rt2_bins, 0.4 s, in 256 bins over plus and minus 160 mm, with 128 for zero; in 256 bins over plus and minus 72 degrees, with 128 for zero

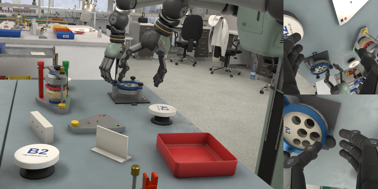R 663 -33 947, 1 0 -100, 88 47 1, 33, tips 0 -26 145, 23 24 147, 0 25 147, -23 24 146. L 599 230 1035, 36 -22 -91, 93 1 36, 109, tips 0 64 145, 23 -63 146, 0 -63 146, -23 -63 146. Base. Camera 737 1217 1241, -15 -95 -27, -99 13 8

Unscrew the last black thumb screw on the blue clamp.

0 128 128 125 128 128 80 187 128 128 128 128 128 128 128 128 128 128 128 128 128 128 128 128 128 128 35 128 128 128 128 128 128 128 128 128 128 128 128 128 128 128
